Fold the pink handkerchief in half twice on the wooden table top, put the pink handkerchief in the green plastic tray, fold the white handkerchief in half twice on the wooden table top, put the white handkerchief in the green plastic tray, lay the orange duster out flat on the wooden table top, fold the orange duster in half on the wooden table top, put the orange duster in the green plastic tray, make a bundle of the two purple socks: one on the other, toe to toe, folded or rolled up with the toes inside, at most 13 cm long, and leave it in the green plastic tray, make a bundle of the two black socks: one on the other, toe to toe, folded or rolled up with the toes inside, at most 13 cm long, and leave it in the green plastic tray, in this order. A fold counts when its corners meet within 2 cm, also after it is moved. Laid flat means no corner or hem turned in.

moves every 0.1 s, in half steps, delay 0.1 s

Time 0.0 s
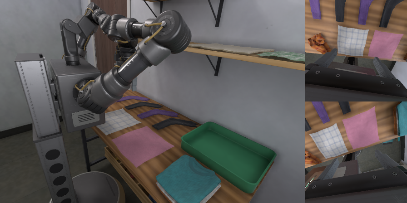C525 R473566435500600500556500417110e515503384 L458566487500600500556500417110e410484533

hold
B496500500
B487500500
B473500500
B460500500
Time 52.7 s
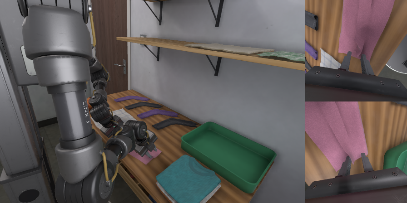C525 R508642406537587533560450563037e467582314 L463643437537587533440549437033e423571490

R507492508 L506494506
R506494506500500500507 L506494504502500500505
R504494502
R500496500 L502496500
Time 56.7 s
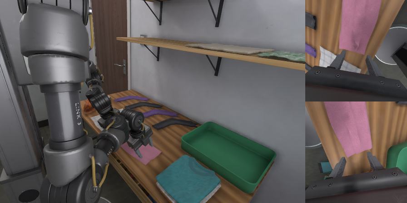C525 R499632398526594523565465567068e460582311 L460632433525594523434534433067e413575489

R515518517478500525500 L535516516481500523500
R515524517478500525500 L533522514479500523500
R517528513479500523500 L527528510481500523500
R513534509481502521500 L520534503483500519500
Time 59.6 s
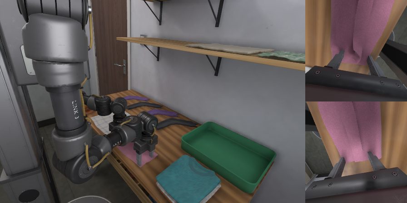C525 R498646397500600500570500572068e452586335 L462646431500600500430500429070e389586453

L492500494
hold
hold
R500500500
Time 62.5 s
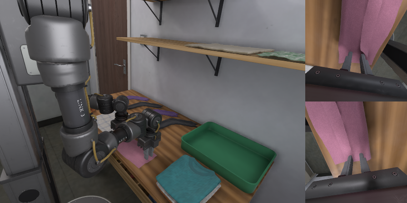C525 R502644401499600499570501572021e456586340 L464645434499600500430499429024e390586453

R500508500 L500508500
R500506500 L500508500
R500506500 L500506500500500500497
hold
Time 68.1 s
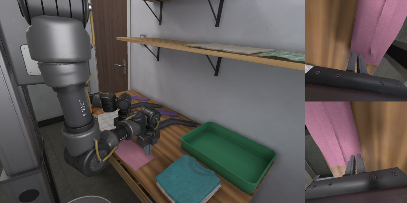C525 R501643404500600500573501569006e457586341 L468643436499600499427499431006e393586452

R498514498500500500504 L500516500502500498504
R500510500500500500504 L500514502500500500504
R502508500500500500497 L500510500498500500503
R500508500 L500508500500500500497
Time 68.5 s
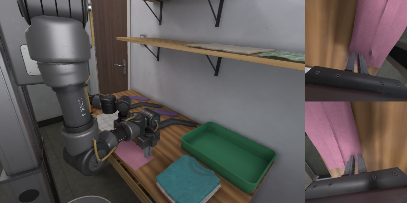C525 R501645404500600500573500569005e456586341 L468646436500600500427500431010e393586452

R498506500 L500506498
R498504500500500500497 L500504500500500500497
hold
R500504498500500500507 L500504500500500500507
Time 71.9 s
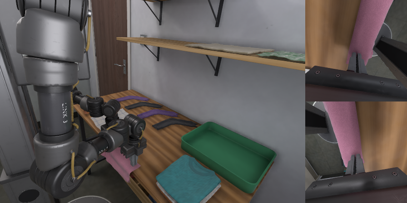C525 R485646390500600500573500569004e445585323 L454646424500600500427500431004e384586456

hold
hold
hold
hold
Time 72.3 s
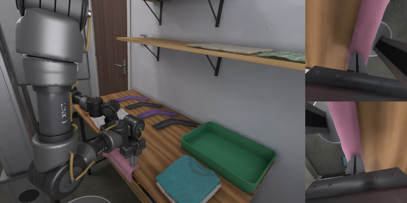C525 R484646390500600500573500569004e445585323 L454646424500600500427500431004e384586456

hold
hold
hold
hold
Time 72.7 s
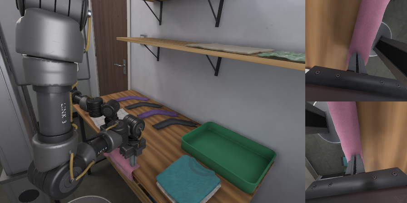C525 R484646390500600500573500569004e445585323 L454646424500600500427500431004e384586456

hold
hold
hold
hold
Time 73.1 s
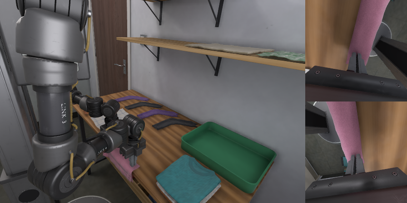C525 R484646390500600500573500569004e445585323 L454646424500600500427500431004e384586456

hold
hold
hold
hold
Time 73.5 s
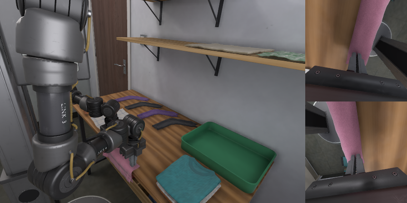C525 R484646390500600500573500569004e445585323 L454646424500600500427500431004e384586456

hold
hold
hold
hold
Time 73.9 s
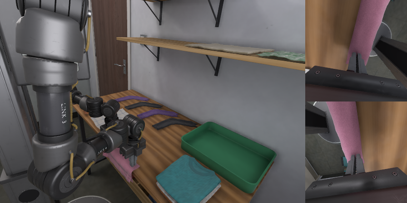C525 R484646390500600500573500569004e445585323 L454646424500600500427500431004e384586456

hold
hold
R504502502 L502504502
R508502506 L506504506
R511502509 L509504509
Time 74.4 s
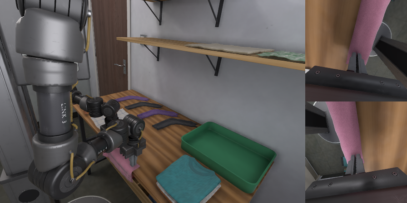C525 R485646390500600500573500569004e445585323 L454646424500600500427500431004e384586456

R513502511 L513504513
R515502513 L515504513
R515502513 L515504515
R517502515 L515504515
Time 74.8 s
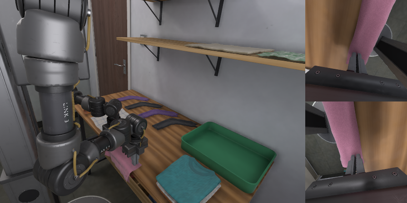C525 R487646392500600500573500569004e447585327 L457646426500600500427500431004e385586454

R517502515 L517504517
R519504517 L519504517
R521502517 L521504519
R523502519 L523504521
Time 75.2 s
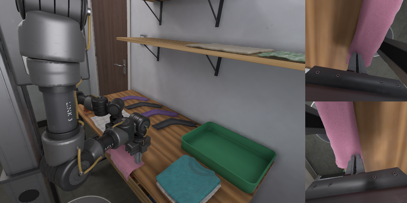C525 R490646395500600500573500569004e448586329 L460646429500600500427500431004e387586454

R525504520 L525504522
R527504522 L525504524
R527504524 L527504524
R527504524 L527504524
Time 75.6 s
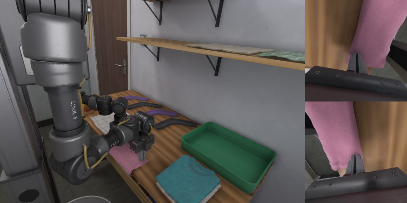C525 R495646399500600500573500569004e451586334 L464646433500600500427500431004e389586452

R529504524 L528504526
R529504524 L528504526
R529504524 L528504526
R527504524 L528504526
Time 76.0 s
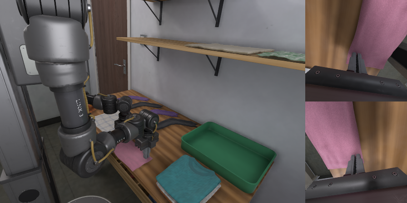C525 R500646403500600500573500569004e454586340 L469646437500600500427500431004e393586451

R527504524 L528504526
R527504524 L526504526
R527504522 L525504522
R525504520 L523504521
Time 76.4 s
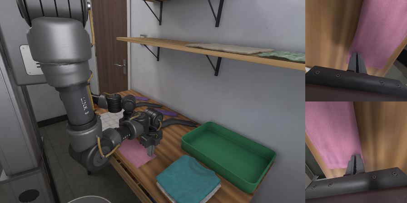C525 R505646408500600500573500569004e458586345 L474646442500600500427500431004e397586451

R523504519 L523504519
R521504517 L521504519
R519504517 L521504517
R517504515 L519504517
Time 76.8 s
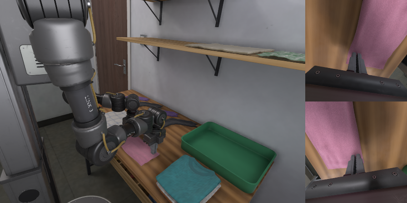C525 R509646411500600500573500569004e461585350 L478646446500600500427500431004e401585450

R515504513 L517504515
R515504511 L515504515
R515504511 L513504513
R513504511 L511504511
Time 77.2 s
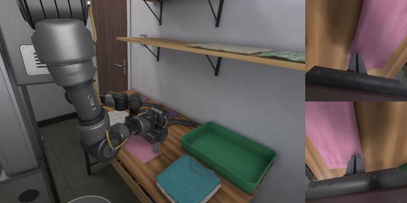C525 R512646414500600500573500569004e464585353 L481646448500600500427500431004e404585451

R511504509 L511504511
R508504506
hold
hold
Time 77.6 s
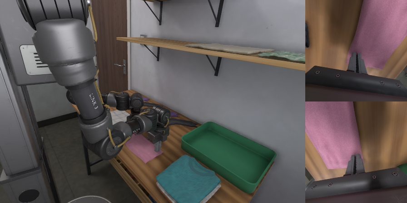C525 R513646415500600500573500569004e465584355 L483646449500600500427500431004e406585451

hold
R504504504500496500500 L498504502500496500500
R505504508500490500500 L494504500500490500500
R505504510500488500500 L492504499500488500500
R505504510500488500500 L490504499500488500500
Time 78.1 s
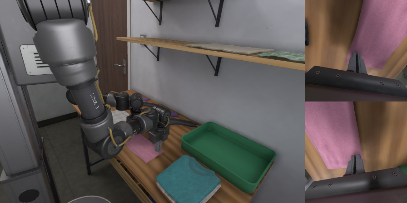C525 R514646416500600500570500572004e466584356 L482646449500600500430500428004e405585451

R505504512500486500500 L488504497500486500500
R505504514500484500500 L486506497500484502500
R505504516502484500500 L486506495500484502500
R505504516502484500500 L486504495500484502500
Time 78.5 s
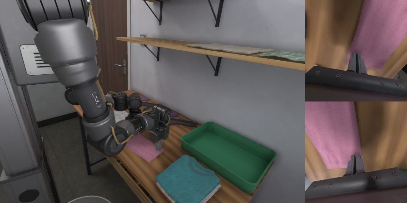C525 R515646419500600499563500578004e467583357 L481646449500600500437500422004e404585451

R505504518500482500500 L484504493500482500500
R505504518500480500500 L486504493500480500500
R507504520500478500500 L485504491500478500500
R507504520500478500500 L485504491500478500500
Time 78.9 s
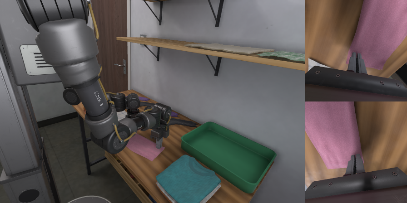C525 R516646422500600500552500585004e469582360 L478646447500600500448500415004e401585451

R505504522500476500500 L483504489500476500500
R502504524502474502500 L483504489500474502500
R500504526502474502500 L483504487498474502500
R500504528500472500500 L483504485498472500500
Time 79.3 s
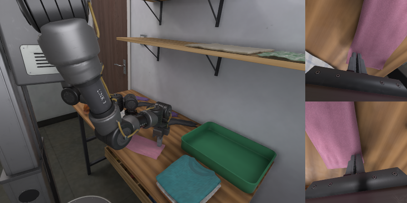C525 R517646426500600500537500593004e472581363 L475646445500600500463500407004e399586451

R500504528500470500500 L483504483500470500500
R500504528500470500500 L485504483500470500500
R498504528500472500500 L485504483500472502500
R496504528500470500500 L485504481500470502500
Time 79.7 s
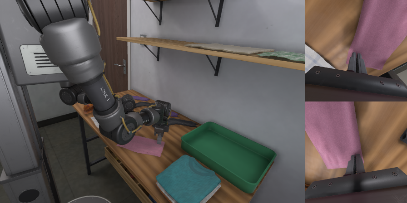C525 R517646432500600500518500598004e474579367 L472646442500600500482500402004e397586451

R494504528502470502500 L487504479500470500500
R492504528502470502500 L487504479500470500500
R490504525500470500500 L489504479500472500500
R490504523500470500500 L491504479500472500500
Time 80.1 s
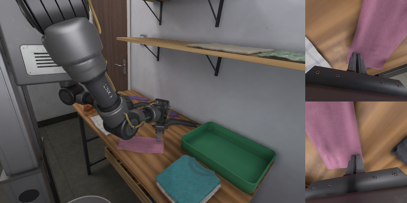C525 R515646437500600500498500600004e477577371 L470646438500600500502500400004e396586451

R490504523500472500500e517488517 L491504479500472500500
R490504523500474502500e521486517 L493504480500472502500
R491504521500476502500 L495504482498474502500
R489504519500476502500 L497504482498476500500
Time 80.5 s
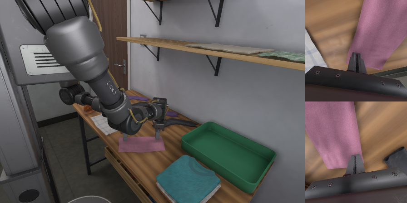C525 R513646442500600500480501598004e480575374 L468646434500600500521500402004e396586451

R487504517502478500500 L497504482500478500500
R487504515502480500500 L497504482500480500500
R489504511500480500500 L497504484500482500500
R489504511500482502500 L499504486500482500500
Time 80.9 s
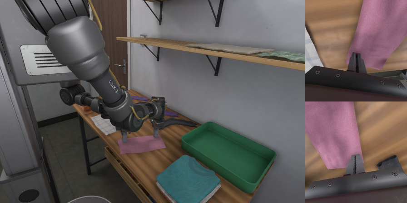C525 R511646445500600500466500594004e481574377 L468646431500600500535500406004e397586450

R491504511500484502500e511490511 L499504488500484500500
R491504511500484502500e513490511 L501504488500484500500
R493504510500486500500e511490509 L501504486500486502500
R492504507500486500500 L501504488500486502500
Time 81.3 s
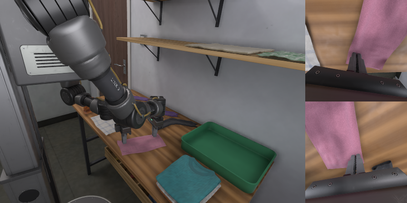C525 R509646447500600500455500589004e483572379 L468646428500600500545500411004e398586450

R492504507500488500500 L501504488500488500500
R494504506500488502500 L499504490500490500500
R496504504 L498504494500492500500
hold
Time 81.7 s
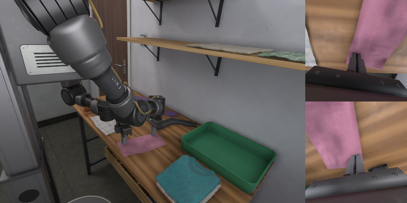C525 R508646449500600500448500585004e484571380 L468646426500600500551500414004e400586449

hold
L500504500
hold
R500500500 L500500500
R500490500 L500492500
R502480500 L500484500
R502476498e502500498 L502478502
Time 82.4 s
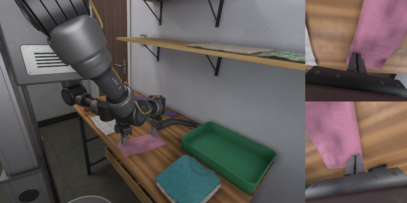C525 R508645449500600500448500585004e483571380 L468646426500600500552500415004e400586449

R504478496500502500500e502500498 L500480500
R506484494500508498500e498502494 L500486500
R506488494502516500505e495506492 L500492500500500500504
R505490490502522500500e499506492 L500494500
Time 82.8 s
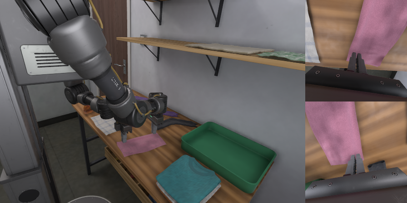C525 R509641448500600500450500586004e483571380 L468642426500600500553500415004e402585453

R507490488502526500506 L500494500500500500505
R509490487502528500500 L502494502
R511490483502530500500 L502494502
R513490479502532498500 L500494502
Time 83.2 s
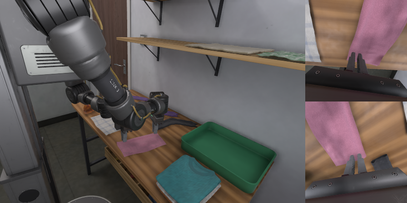C525 R510639446500600502465498594010e482573378 L468641427500600500553500415008e403585455

R514492477504534498505 L500494500500500500504
R514492475504536498500 L500496500
R514494473504540500503 L500496500
R516494473502540500500 L500496502
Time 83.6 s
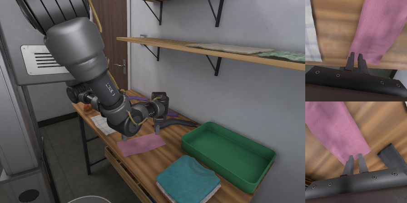C525 R513637442501600504488496599015e479576373 L468639427500600500553500415012e403585456

R514498475502540500503 L502496502500500500505
R514498477504542498500 L502496502
R514500477504542500503 L500494500500500500504
R514500477504540500500 L500494500
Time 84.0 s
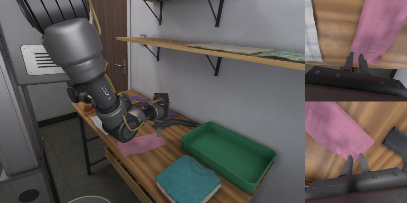C525 R516636436503600506517494598021e476579369 L469639427500600500553500415017e404585457

R511500479504540500503 L500494502500500500503
R509502481506538500500 L502494502
R511500483506538500503 L500494502498500500504
R509502481504536500500 L500496502
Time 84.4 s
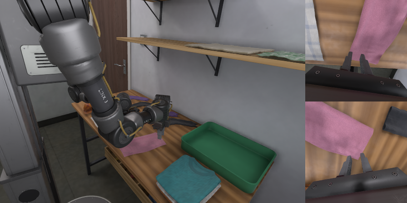C525 R518636432504600509544490589027e473580365 L469637427500600500553500415024e404585458

R509500483502534500500 L500496502
R509502485504532500500 L502496500
R507502486504528500504 L502496500502500500505
R507502486504526500500 L500496500
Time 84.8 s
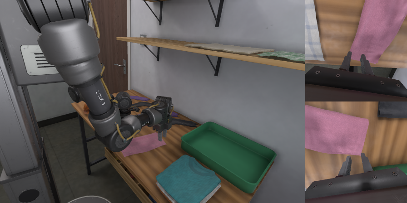C525 R521636428506599510566488574034e471582361 L469636428500600500553500415033e405585459

R507500488502526500500 L500496502
R507502488502524500500
R505502490502520500503 L500498500498500500504
R505502492502518500500 L500498500
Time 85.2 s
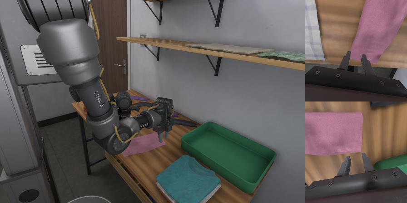C525 R522636426508599511577487563034e471582359 L469636428500600500553500415033e405585460

R503502492502518500500
R503502492502516500500 L502498500
R502502494502512500500
R502500498 L500498500
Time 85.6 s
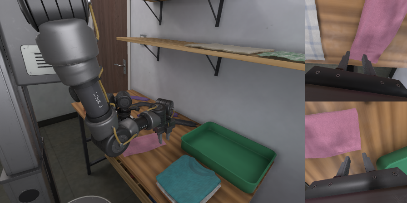C525 R522637424509599511584486553037e470583357 L469636428500600500553500415037e405585459

hold
hold
hold
L502500500502502500500
L506500502502504500500
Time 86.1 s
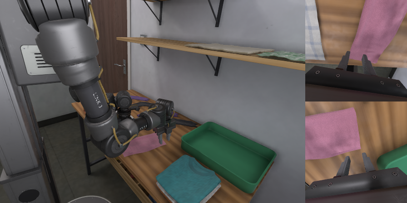C525 R523637424509599512585486550037e470583357 L469635428500600500553500415037e405585460

L512498507502510500500
L519496513504516498500
L529496520506522496500
L537496524508528497500e508498499
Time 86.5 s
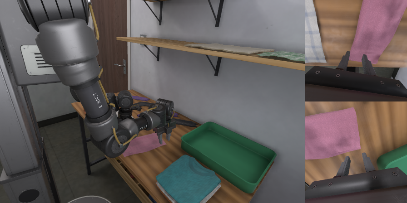C525 R523637424509599512585486551037e470583357 L471635429500600501547501412037e406584460

L544494527508534497500e506498494
L546494531510540497500e508498495
L550494535510546497500e512498499
L550494535510550499500e512498499
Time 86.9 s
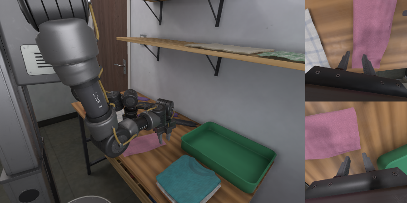C525 R523637424509599512585486551037e470583357 L480634435503600507526506404037e408584459

L550494535510552499500e514498497
L546496533508554499500e512496499
L542498535508558499500e512496499
L538498530506558498500
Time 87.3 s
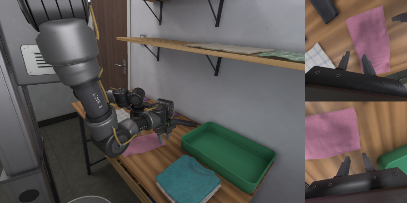C525 R523637424509599512585486551037e470583357 L489633442508599512490513401037e411583459

L530498528506558500500
L525500524504556500500
L519502523502554500500e512498497
L511504519502550500500e514496497
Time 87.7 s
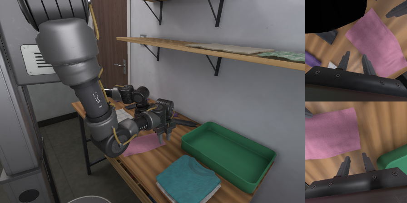C525 R523637424509599512585486551037e470583357 L496633448513599512452516414037e414583459

L505502514500548500500e512496499
L503502510500544502500
L499502508500536502500
L498502506500530500500
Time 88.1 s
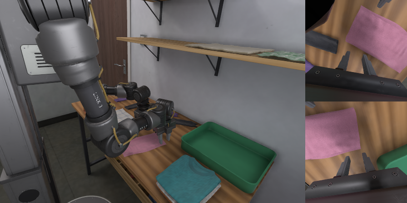C525 R523637424509599512585486551037e470583357 L498633451515599507426516435037e416582458

L496502506498524500500e506500498
L498502504498516500500
L500500502500510500500
hold
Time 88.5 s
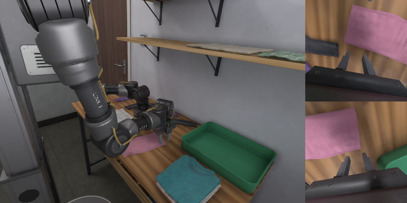C525 R523637424509599512585486551037e470583357 L497634452516599504416516448037e417582458

hold
hold
hold
hold
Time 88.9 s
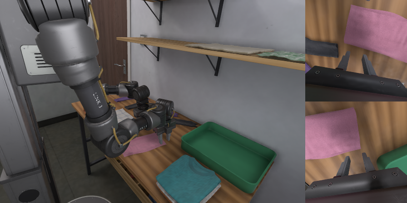C525 R523637424509599512585486551037e470583357 L497634452516599504415516450037e417582458

Re508498501
R500500502 L502502500
R498500504500500502500 L508502499498500502500
R495500508 L512502497
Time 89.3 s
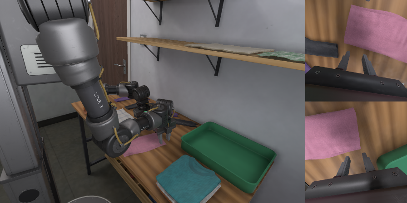C525 R522637425509599512585486551037e471583357 L498634452516599503415515450037e418582458

R493500510500500504500 L516502497496500502500
R493502510500500504500 L516506497496500504500
R493504512500500504500 L518506497
R495504512502500506500 L520508497498500504500
